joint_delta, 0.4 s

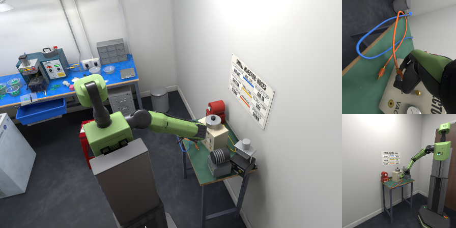R joints -40 57 93 -56 44, 191 -600 873, -44 -52 -73, 88 -41 -24, 3, tips 19 35 106, 19 59 108, 6 45 62, -11 43 55. Torso joints 859. Base. Camera -751 49 2131, 69 -33 -65, -49 -87 -7

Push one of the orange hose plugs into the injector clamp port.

R379576497664459497t501512493i502490495m500500500r500500500 B500500500
